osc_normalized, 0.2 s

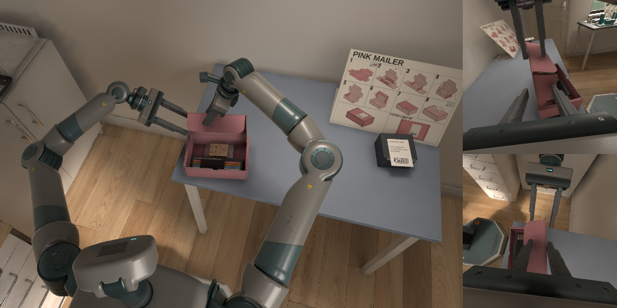R 665 22 220, -2 42 -91, 100 3 0, 39. L 660 106 156, 4 -86 -51, -100 -4 0, 60. Base. Camera -22 -260 1207, 49 15 -86, 24 -97 -3

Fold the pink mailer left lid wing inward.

[-0.001, 0.002, 0.000, 0.000, 0.000, 0.000, 0.40, -0.005, 0.164, 0.001, 0.000, 0.000, 0.000, 0.06, 0.000, 0.000, 0.000]
